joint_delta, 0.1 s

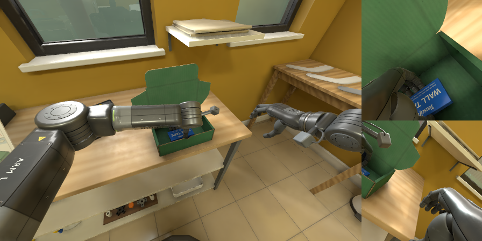R joints 45 81 -32 125 64 -43 26, 502 -294 920, 34 14 -93, 86 35 37, 66, tips 15 6 124, 21 87 125, 4 88 125, -13 88 122, -28 90 109. L joints 96 11 -95 91 51 -92 102, 555 -5 819, 0 0 -100, -93 -36 0, 49, tips 15 -14 124, 21 -78 125, 4 -78 125, -13 -78 121, -27 -75 109. Torso joints 189. Base. Head 0 35. Camera 158 -2 1276, 72 0 -69, 0 -100 0

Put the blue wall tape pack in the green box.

R500500500500500500500501t500501500i500500500r500500500l500500500 L503502503503503497498486t499500500i500501500m500501500r500501500l500500500 B500500500
